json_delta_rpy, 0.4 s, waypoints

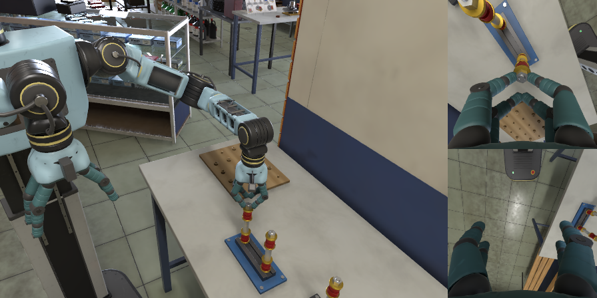R 412 -8 392, 0 0 -100, 0 100 0, 112, tips 19 -66 131, 19 66 131, -19 66 131, -19 -66 131. L 455 414 181, 0 1 -100, -72 -69 0, 12, tips 18 14 130, 19 -15 131, -19 -6 128, -19 6 128. Base. Camera 883 -94 802, -60 57 -57, 67 74 3

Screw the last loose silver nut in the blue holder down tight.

{"right": {"position": {"x": 0.4, "y": -0.6, "z": -0.2}}, "left": {"position": {"x": 20.5, "y": 3.7, "z": -0.1}, "rotation": {"roll": -0.2, "pitch": 0.0, "yaw": -65.1}, "grip": 0.00, "thumb": {"thumb_x": 0.0, "thumb_y": -7.2, "thumb_z": -2.1}, "index": {"index_x": 0.0, "index_y": 11.3, "index_z": -4.1}, "middle": {"middle_x": 0.0, "middle_y": 3.9, "middle_z": -1.9}, "ring": {"ring_x": 0.0, "ring_y": -3.8, "ring_z": -1.9}}, "base": {"forward": 0.1, "left": 0.0, "turn_left": 0.0}}
